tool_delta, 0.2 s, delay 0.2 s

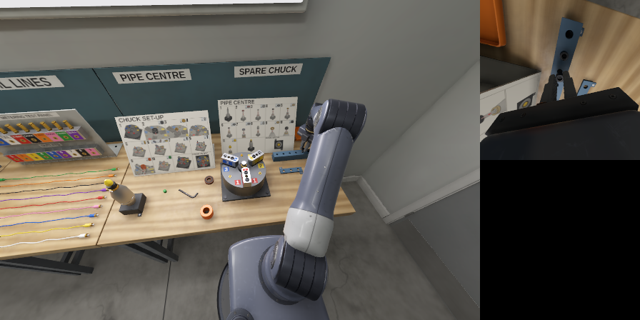R 347 625 606, 0 100 -1, 61 0 -80, 15. Base. Head -5 50. Camera 699, 0 77 64, 100 0 0

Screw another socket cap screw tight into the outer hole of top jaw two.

R474494449500500440485 B500500500
